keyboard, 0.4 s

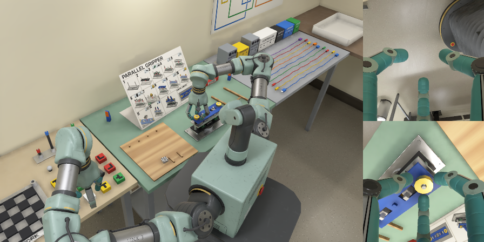R 102 1005 1139, 0 100 0, -85 0 53, 34, tips 0 -26 146, 22 12 147, -21 13 146. L -262 831 562, 0 100 0, 55 0 84, 50, tips 0 33 147, 29 -16 147, -29 -17 146. Base. Camera 1130, 2 67 74, 100 -3 0

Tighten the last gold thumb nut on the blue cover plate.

R> f2 e1 x9 thumb 0 5 0 index -5 -3 -1 middle 4 -3 0
